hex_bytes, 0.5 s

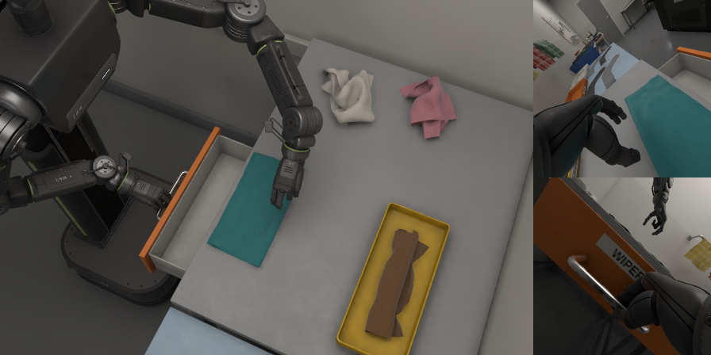R -292 1437 681, 39 91 -13, 86 -41 -31, 0, tips 13 34 103, 20 43 105, 4 39 103, -8 36 47, -18 35 43. L 29 1221 608, 0 100 0, 33 0 94, 50, tips 12 -8 105, 20 -70 106, 5 -71 105, -8 -34 55, -18 -33 50. Base. Camera 2172, -1 88 47, 100 1 0

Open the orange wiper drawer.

8127447B182A7F57F2FFF8008008007EF7ED7F080280A80F8008008008008008008048027FE80080080061B800800800800800800800800800800800800800800800800800800
